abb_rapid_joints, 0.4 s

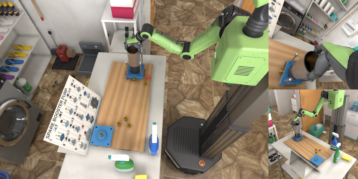R joints 22 14 102 -90 14, 570 -274 264, -3 -7 -100, 96 -29 -1, 80, tips 15 0 124, 24 95 125, 7 95 125, -10 43 56. Torso joints 911. Base. Camera 336 593 1169, 16 -52 -84, -98 -19 -7
MoveAbsJ [21.6,13.8,102.4,-89.7,14.4], vmax, fine, tool0;
g_MoveTo 80.4;
Set_thumb [14.6,-0.1,124.1];
Set_index [23.7,95.2,125.2];
Set_middle [6.6,95.3,125.1];
Set_ring [-9.9,42.8,55.7];
Set_torso [910.9];
Set_base [0.0,0.0,0.0];

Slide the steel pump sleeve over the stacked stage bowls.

MoveAbsJ [17.5,13.2,96.9,-79.4,13.7], vmax, fine, tool0;
g_MoveTo 65.2;
Set_thumb [16.5,25.9,123.0];
Set_index [22.2,80.2,126.2];
Set_middle [7.1,83.0,124.2];
Set_ring [-9.9,42.4,55.9];
Set_base [0.1,0.0,0.0];
